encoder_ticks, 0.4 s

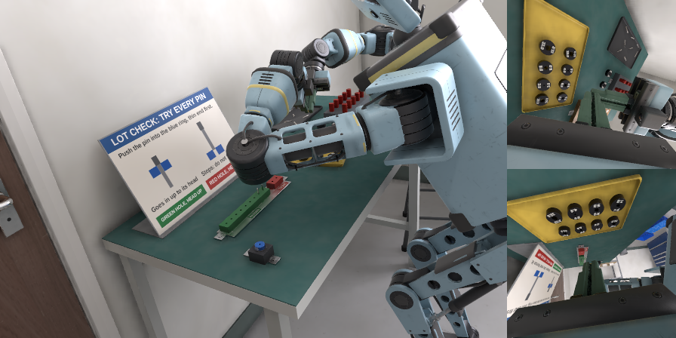R joints 125 39 -84 110 124 -56 137, 445 -4 146, -20 74 -65, -96 -26 -1, 3. L joints 111 35 -59 124 87 -77 100, 445 24 164, 16 -61 -78, 20 -75 63, 3. Torso joints 303. Base. Camera -161 1093 575, 56 -71 -44, -82 -55 -16
3472,2489,1090,3296,3461,1415,3612,3,3314,2451,1381,3453,3043,1168,3189,3,303,0,0,2048

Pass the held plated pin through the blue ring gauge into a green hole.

3472,2489,1090,3296,3461,1415,3611,18,3314,2452,1382,3453,3043,1168,3189,0,303,0,0,2048
